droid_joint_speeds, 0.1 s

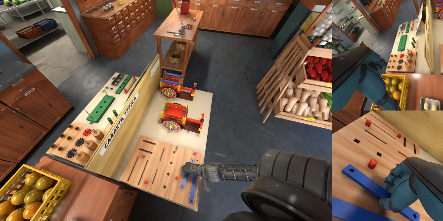R joints -44 40 -21 109 -18 -20 44, 198 -254 895, 0 0 -100, 95 31 0, 17, tips 16 30 124, 24 62 125, 6 61 125, -10 40 63. L joints 36 78 7 114 98 -96 2, 420 401 1542, 0 0 -100, -88 47 0, 96, tips 15 12 123, 21 -106 124, 4 -106 125, -13 -107 122. Torso joints 732. Base. Head -48 55. Camera 209 -54 1806, 39 -43 -81, -74 -67 0

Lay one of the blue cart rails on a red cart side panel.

[0.00, 0.00, 0.00, 0.00, 0.00, 0.00, 0.00, 0.98, 0.000, 0.000, 0.000, 0.000, 0.000, 0.000, 0.000, 0.000, 0.000, 0.000, 0.000, 0.000, 0.00, 0.00, 0.00, 0.00, 0.00, 0.00, 0.00, 0.00, 0.000, 0.000, 0.000, 0.000, 0.000, 0.000, 0.000, 0.000, 0.000, 0.000, 0.000, 0.000, 0.000, 0.000, 0.000, 0.00, 0.00, 0.00]
